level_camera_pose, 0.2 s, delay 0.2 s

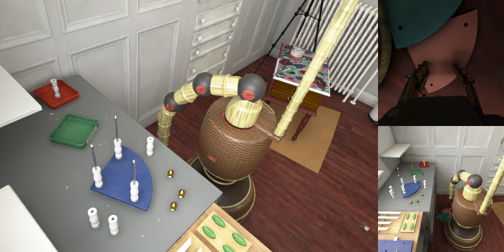R 7 1597 1105, 0 100 0, -100 0 -7, 70. Base. Camera 1628, 10 70 71, 99 -14 0
R502899526500600500400500493070 B500500500

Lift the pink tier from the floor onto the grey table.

R502900528500600501400500495070
